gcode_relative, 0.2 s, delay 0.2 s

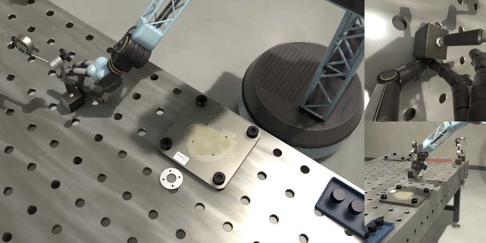R 531 906 32, 49 38 -78, 87 -13 48, 2, tips 0 -8 173, 30 94 177, 0 17 178, -30 95 176. Camera -181 1419 1298, 27 -42 -87, -82 -58 3

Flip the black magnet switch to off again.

G91 G1 X0.8 Y-0.3 Z-0.3 A2.3 B5.8 C0.6 S0.0
